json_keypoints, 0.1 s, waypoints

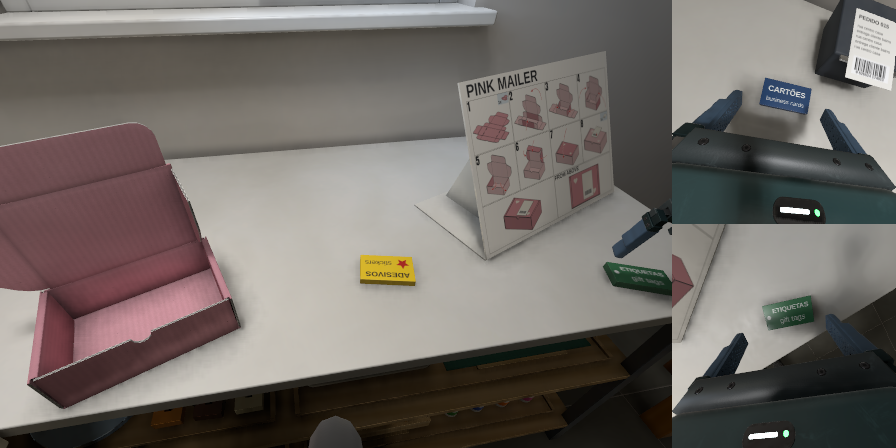R 450 -491 76, 26 -4 -97, -23 -97 -2, 110. L 590 599 75, 60 16 -79, 25 -97 0, 110. Base. Head 0 40. Camera 114 0 420, 77 0 -64, 0 -100 0
{"right": {"points": [419.4, -486.3, 191.9, 465.1, -428.1, 77.3, 435.3, -554.2, 74.7]}, "left": {"points": [518.7, 580.2, 169.1, 606.6, 536.2, 74.5, 574.1, 661.8, 75.0]}, "base": [0.0, 0.0, 0.000], "head": [-0.001, 0.699]}

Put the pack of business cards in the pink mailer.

{"right": {"points": [429.2, -493.9, 166.7, 476.0, -436.7, 52.1, 445.8, -562.7, 50.1]}, "left": {"points": [538.7, 581.7, 143.8, 626.0, 537.4, 48.8, 593.7, 663.1, 49.1]}, "base": [0.0, 0.1, 0.001], "head": [0.011, 0.699]}
